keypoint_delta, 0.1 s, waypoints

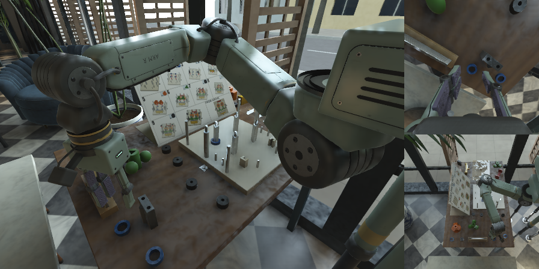R -182 328 274, 1 100 0, 96 -1 -28, 45. Base. Camera 422, -1 54 84, 100 1 0

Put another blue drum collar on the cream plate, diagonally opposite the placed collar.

R497548486499499502497501498 B499500500
